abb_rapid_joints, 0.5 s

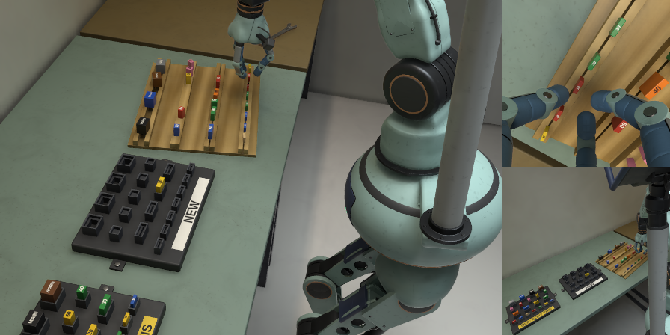R joints 31 18 117 7 39 -47, 351 -215 84, 0 1 -100, 98 19 0, 19, tips 0 -26 146, 12 7 147, -11 7 147. Torso joints 273. Base. Camera 150 1034 864, 10 -75 -65, -98 -19 7
MoveAbsJ [30.8,17.9,116.8,7.0,39.0,-47.2], vmax, fine, tool0;
g_MoveTo 19.3;
Set_thumb [0.0,-26.3,146.4];
Set_index [11.9,6.6,146.6];
Set_middle [-11.3,6.5,146.7];
Set_torso [273.1];
Set_base [0.0,0.0,0.0];

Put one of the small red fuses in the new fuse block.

MoveAbsJ [30.9,20.5,117.3,7.0,35.5,-46.2], vmax, fine, tool0;
g_MoveTo 19.4;
Set_thumb [0.0,-26.2,146.5];
Set_index [12.0,6.7,146.6];
Set_middle [-11.4,6.6,146.7];
Set_base [-0.1,-0.1,0.0];
